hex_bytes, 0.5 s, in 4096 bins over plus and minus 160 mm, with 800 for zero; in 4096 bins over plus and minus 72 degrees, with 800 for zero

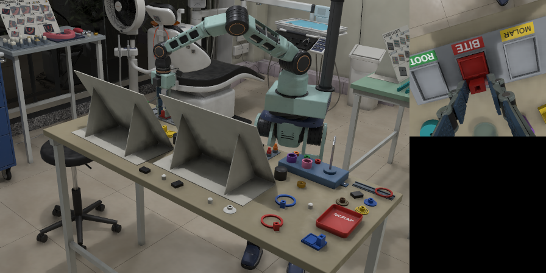R -164 773 1967, 0 100 1, 75 1 -66, 35. Base. Camera 1676, 1 41 91, 100 -3 0

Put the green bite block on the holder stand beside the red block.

7E88B75D18007FE80FC86800800800
